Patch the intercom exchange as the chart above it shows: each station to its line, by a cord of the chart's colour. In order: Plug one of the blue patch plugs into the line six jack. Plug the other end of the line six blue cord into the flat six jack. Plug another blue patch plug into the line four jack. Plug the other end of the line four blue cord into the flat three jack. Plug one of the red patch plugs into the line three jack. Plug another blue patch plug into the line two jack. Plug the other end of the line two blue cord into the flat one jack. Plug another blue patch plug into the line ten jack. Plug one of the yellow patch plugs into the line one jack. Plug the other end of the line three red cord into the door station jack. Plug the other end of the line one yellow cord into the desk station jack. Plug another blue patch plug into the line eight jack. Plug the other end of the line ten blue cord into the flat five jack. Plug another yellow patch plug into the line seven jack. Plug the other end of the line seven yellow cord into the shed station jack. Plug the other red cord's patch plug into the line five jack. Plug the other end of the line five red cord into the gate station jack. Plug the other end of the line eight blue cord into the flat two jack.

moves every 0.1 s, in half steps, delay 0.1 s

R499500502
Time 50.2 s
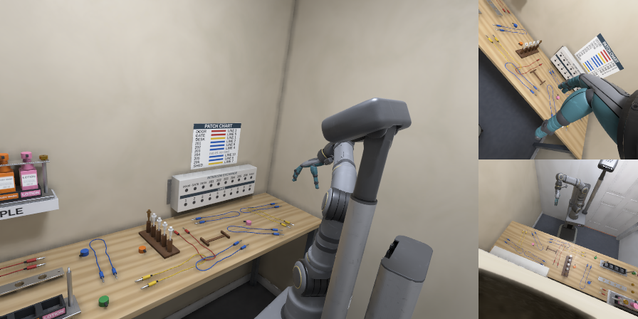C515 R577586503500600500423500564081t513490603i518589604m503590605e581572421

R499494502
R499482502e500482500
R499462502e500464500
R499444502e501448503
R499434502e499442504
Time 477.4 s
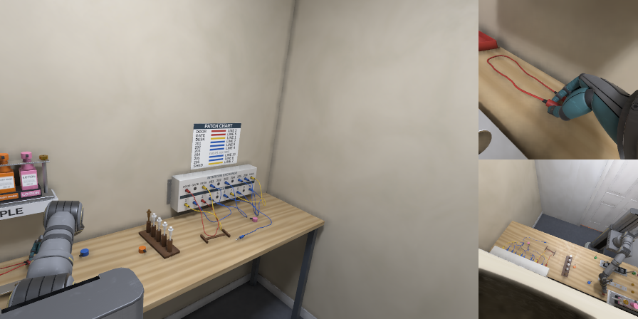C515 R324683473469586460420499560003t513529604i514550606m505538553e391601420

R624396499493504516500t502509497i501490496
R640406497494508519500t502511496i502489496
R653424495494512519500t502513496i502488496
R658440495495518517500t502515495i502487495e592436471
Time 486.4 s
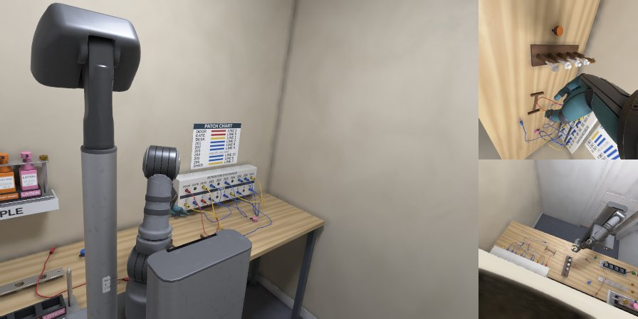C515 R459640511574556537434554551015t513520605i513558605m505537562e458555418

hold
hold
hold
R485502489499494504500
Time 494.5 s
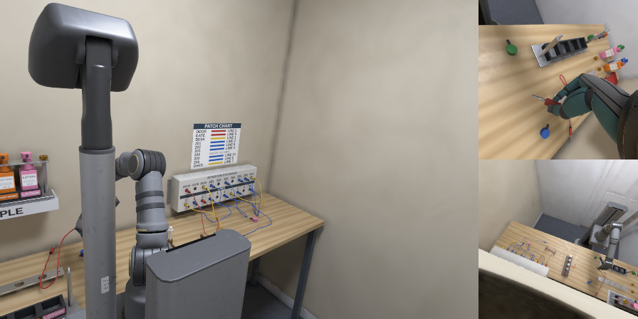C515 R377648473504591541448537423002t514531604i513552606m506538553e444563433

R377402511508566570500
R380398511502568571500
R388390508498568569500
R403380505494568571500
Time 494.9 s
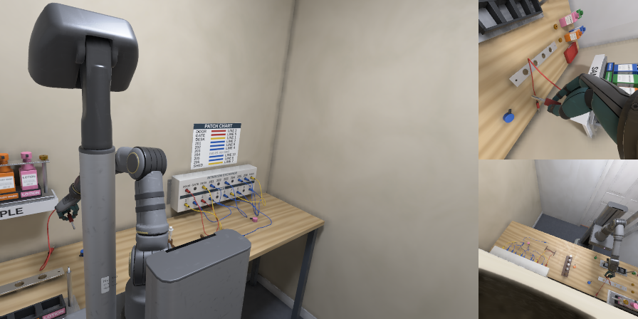C515 R358633474487586549415516450001t514531604i514551606m506538553e446559426

R422370501491566571500
R445368498487562570500
R467390497489550556500
R486420498491534541500
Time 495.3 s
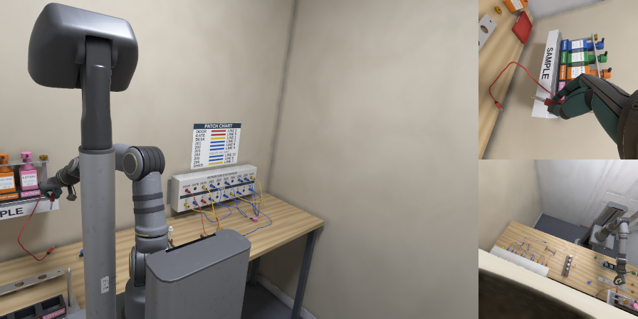C515 R344614475475581553403480484001t514531604i514551606m506538553e446557419

R496446499494522527500
R500460500495516520500
R500464500495514517500t503513495i501486495
R501466499496514516500t502509497i500491497
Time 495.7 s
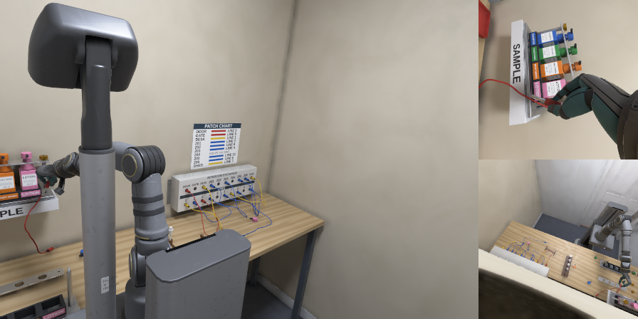C515 R342603475468578554408462500001t514531604i514551606m506538553e448555414

R501466499496514516500t502507498i500492498
R501466499495512514500t501507498
R501462499493514516500t500507498e503496476
R507442498490520526500e513496474
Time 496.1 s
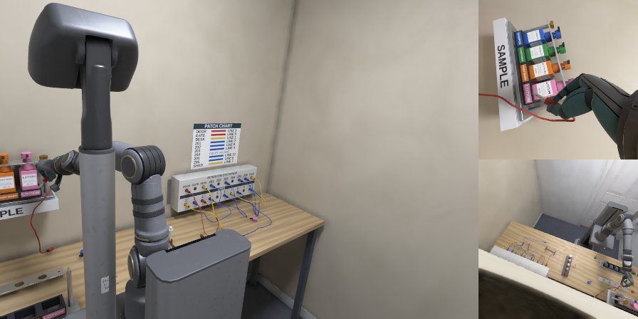C515 R342598474465576554412454508002t515530605i513552606m506538553e449555411

R511420494484530537500
R518396492479538549500
R527376492474542560500
R528360491470544567500
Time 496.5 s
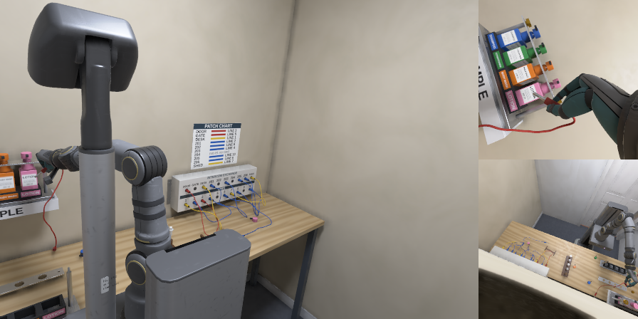C515 R343587473459573554422441521002t515530605i513551606m506538553e452554407

R528348488466542575500e541498492
R528340488463540578500t499509497i501491497
R528336488460536581500t499510496i502490496
R529334489460532583500t499512496i502488496
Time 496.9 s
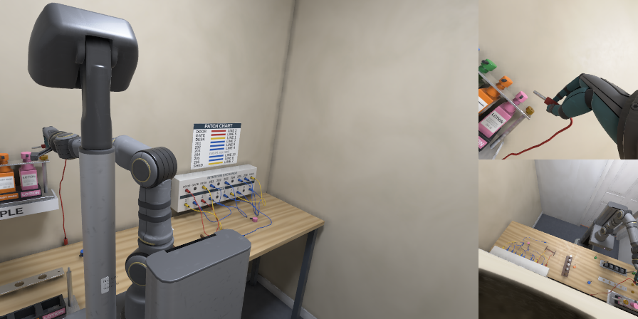C515 R347565471445565553456424547002t515530605i513551606m506538553e458554405

R531330488459526585500t500514495i502487495
R532328486460522586500t500515495i502485495
R531326485462516588500t501516494i503484494
R528326479462512588500t500516494
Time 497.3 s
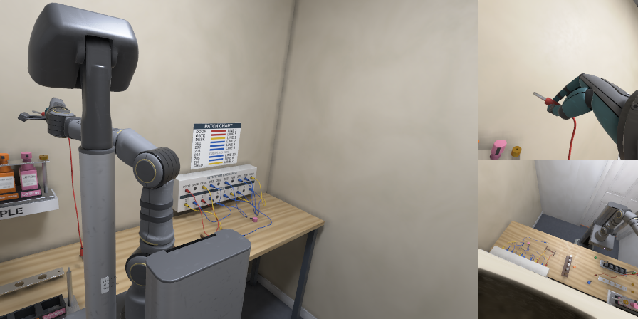C515 R351538469428548551499426568002t515530604i513551605m506538553e459554405

R520328458462502588500
R512342432462490585500
R495372391460476575500
R480408358458466565500
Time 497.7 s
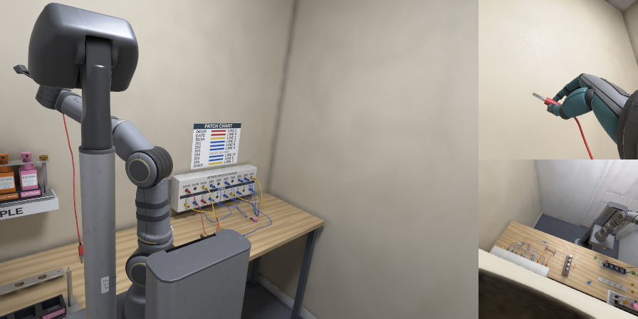C515 R353511463414521546531450581001t514531604i514551606m506538553e454554405

R465448333456456550500
R457476320456452538500
R454492315459450530500
R451498315461452524500
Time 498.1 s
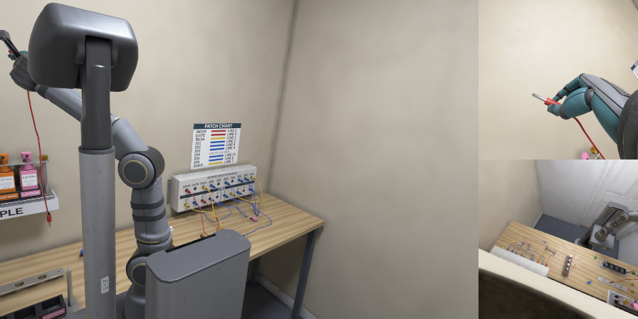C515 R349499439403500525525479595001t514531604i514551606m506538553e451554403

R453500325465454520500t501514495i502485494
R456502339469460515500t501512496i501487495
R463502364475466512500t501511496i501488496
R471500388480472509500t501513495i502487495
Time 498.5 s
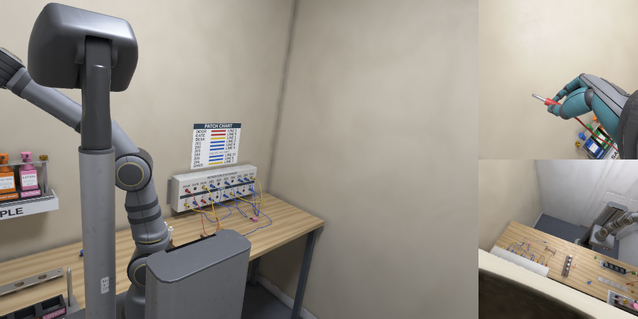C515 R341498410400491502502500600001t513530604i513551605m506538553e445555400

R477500416485480508500t502511496i502488496
R484500441489486506500t501507498i501492498
R490500466
hold
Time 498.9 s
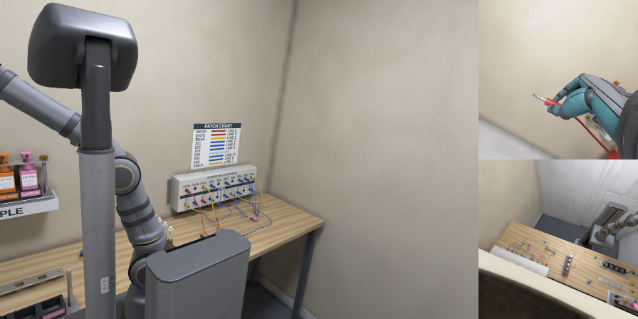C515 R337498394401486491489509599002t514530604i513551605m506538553e439557397

hold
hold
hold
hold
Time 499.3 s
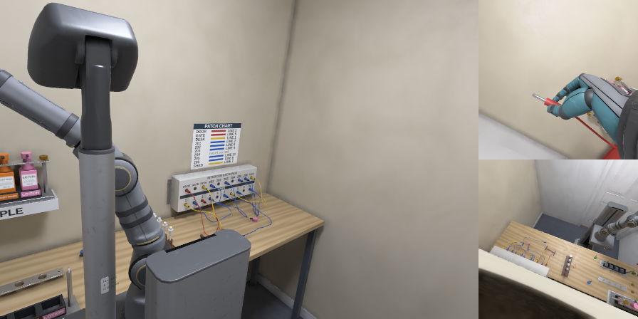C515 R336498391402485489488510599002t514530605i513551606m506538553e438557396

hold
R502498507
hold
hold
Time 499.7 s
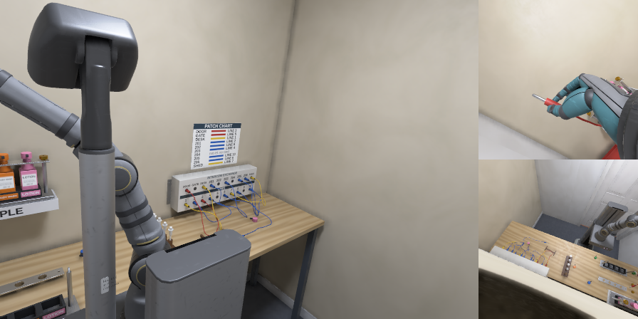C515 R336499391402485489488510599002t514530605i513551606m506538553e438557396

hold
hold
hold
hold
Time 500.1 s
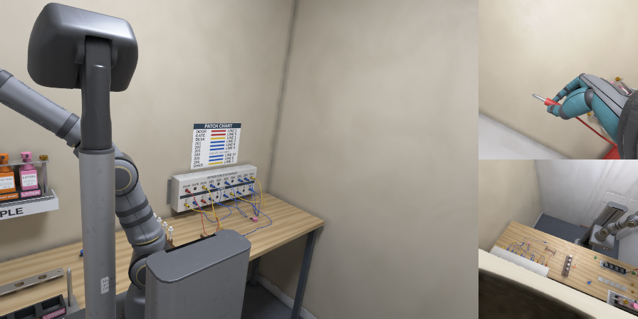C515 R336498392402485489488510599002t514530605i513551606m506538553e439557396

B500499500
R502500504 B500494500
B500488500
B499481500
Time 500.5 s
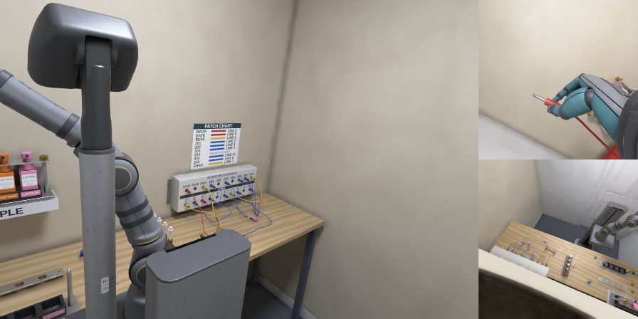C515 R336499392402486489488510599002t514530605i513551606m506538553e439557397

B499476500
B499470500
B499464501
B499458501
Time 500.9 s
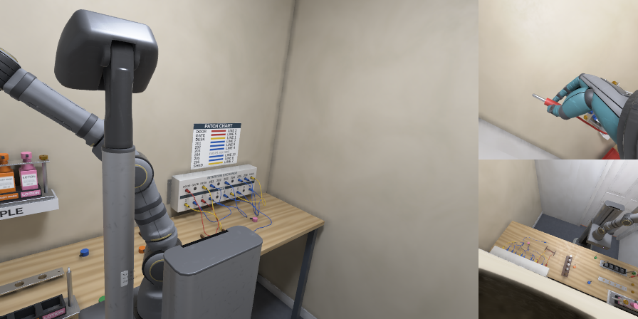C515 R344499398402485489488510599002t514530605i513551606m506538553e447557403

B499453501
B499448500
B499444500
B498440501
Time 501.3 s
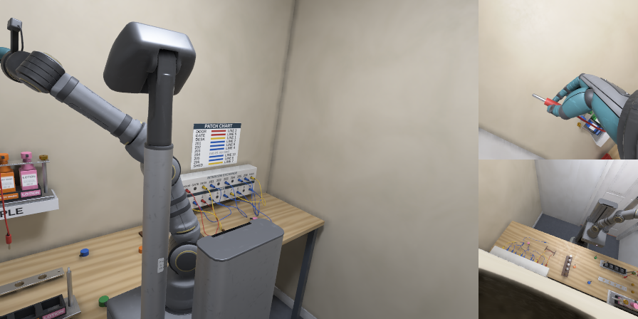C515 R358499411402485489487510599002t514530605i513551606m506538553e461557416

B498436501
R503498503 B498433501
B498430500
B498428501
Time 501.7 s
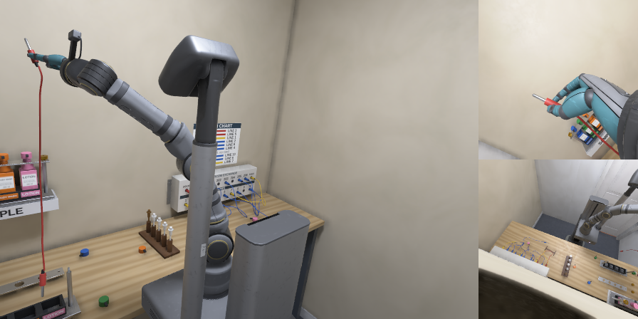C515 R378498428402485489487510599002t514530605i513551606m506538553e481557433

B498426501
B498424501
B498423501
B498422501
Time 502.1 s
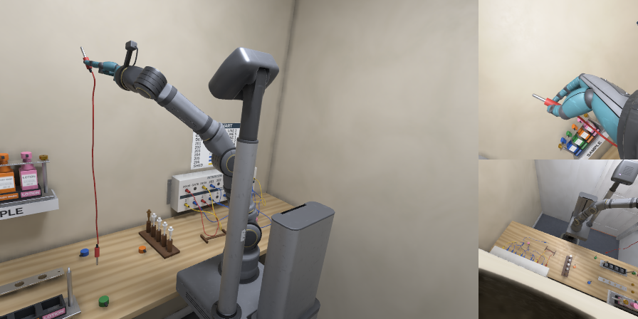C515 R401498448402485488487510599002t514530605i513551606m506538553e504557453

B498423501
B498423500
B498425500
B498426501
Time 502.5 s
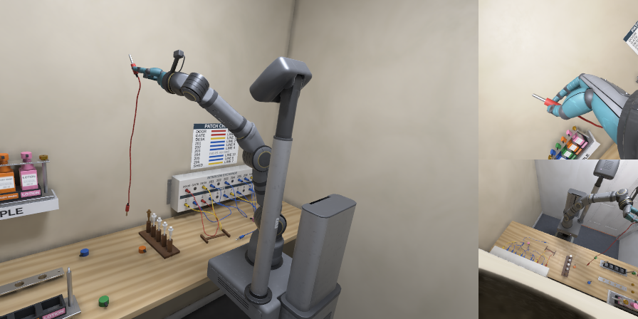C515 R425498469402485488487510599002t514530605i513551606m506538553e528557474

B499428501
B499431501
B498434501
B498437501
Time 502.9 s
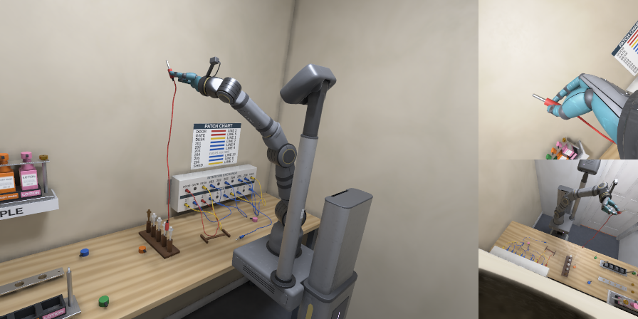C515 R448498489402485488486510599002t514530605i513551606m506538553e550557495

B498441500
B499445500
B499450501
B499455501
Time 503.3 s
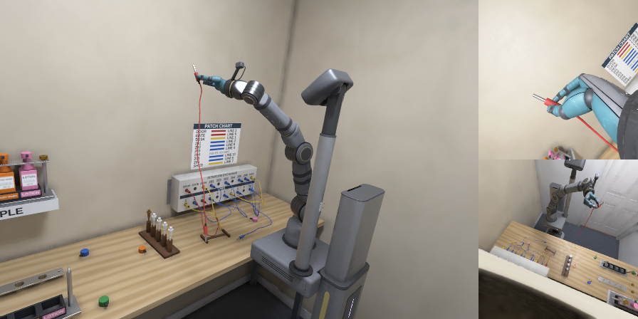C515 R467498506402485488486510599002t514530605i513551606m506538553e569557511

B499461500
B499466500
B499471500
B499477500
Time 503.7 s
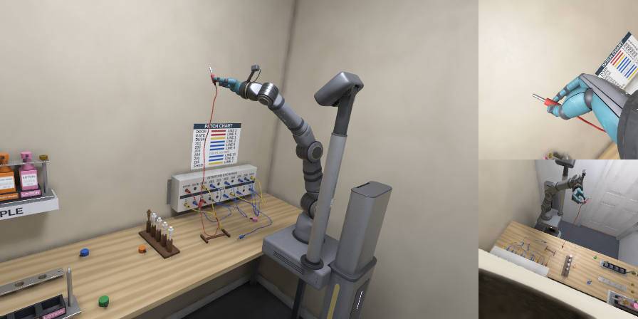C515 R479498517402485488486510598002t514530605i513551606m506538553e581557523

B500483500
B500490501
hold
hold
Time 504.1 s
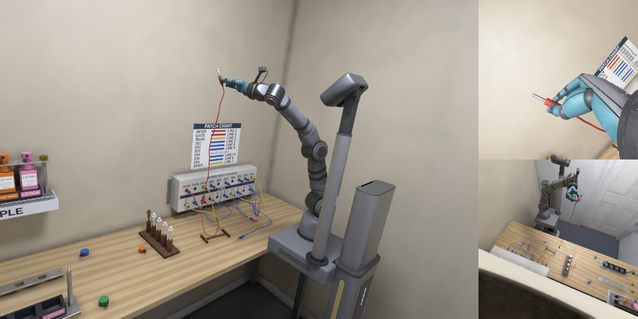C515 R485498522402485488486510598002t514530605i513551606m506538553e587557528

hold
hold
hold
hold
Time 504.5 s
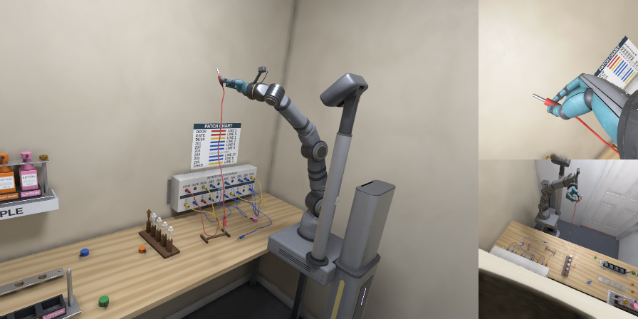C515 R485498522402485488486510598002t514530605i513551606m506538553e587557528

hold
hold
hold
hold
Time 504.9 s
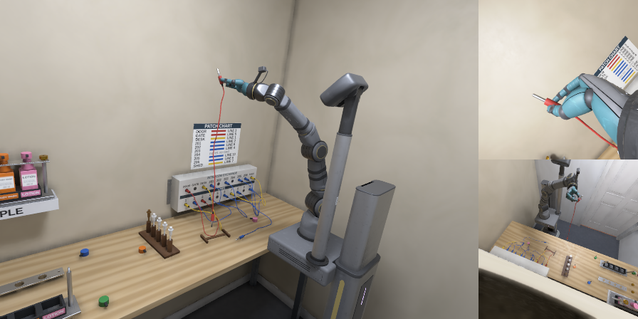C515 R485498522402485488486510598002t514530605i513551606m506538553e587557528

hold
hold
hold
hold
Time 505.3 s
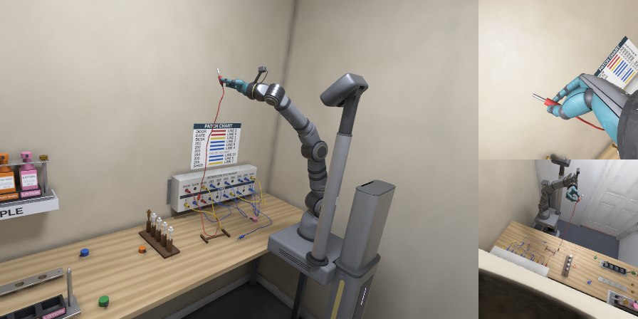C515 R485498522402485488486510598002t514530605i513551606m506538553e587557528

hold
hold
hold
hold
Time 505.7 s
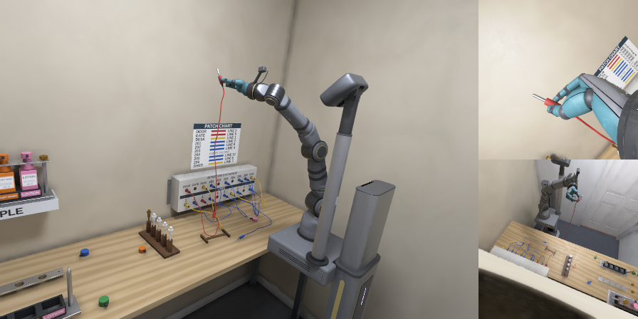C515 R485498522402485488486510598002t514530605i513551606m506538553e587557528

hold
hold
R501518504501500493500
R501542504503500486500
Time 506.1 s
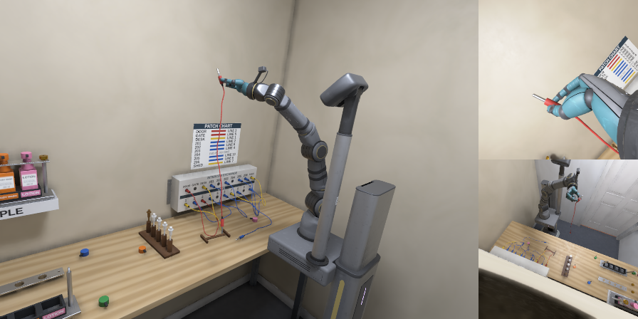C515 R485498522402485488486510598002t514530605i513551606m506538553e587557528

R501574504505500474500
R501602504508502466500
R502630507508504460500t500509497i501491497m500500501
R506648511509506456500t500510497i502490497
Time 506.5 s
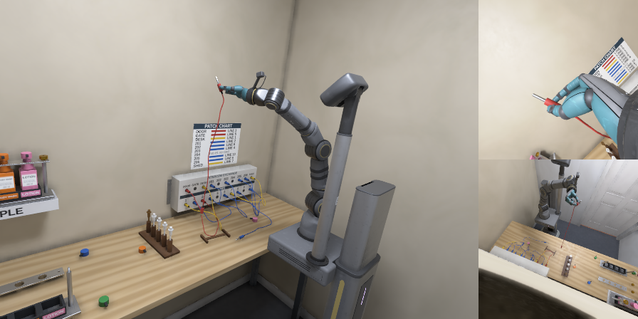C515 R485508522401496487487509599002t514530605i513551606m506538553e592555530

R513656524509510456500t501512496i502488496
R520658536506512456500t501513495i502487495m500500499
R529654553505516457500t501515495i502485494
R537648566504520459500t502516494i503484493
